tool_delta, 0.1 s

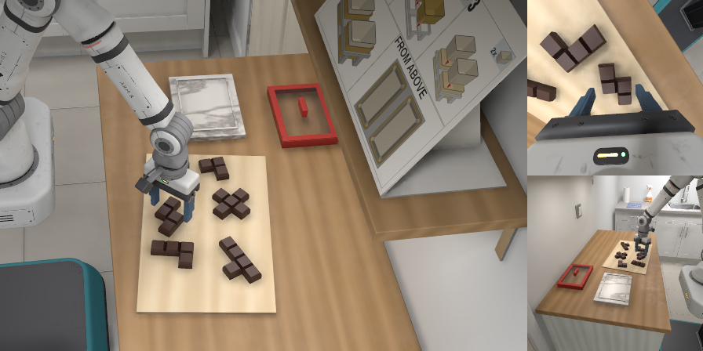R -87 1398 1194, 0 100 0, -86 0 50, 74. Base. Camera 2303, 6 73 68, 100 -8 0

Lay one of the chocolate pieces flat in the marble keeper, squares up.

R501503514500500500500 B500500500
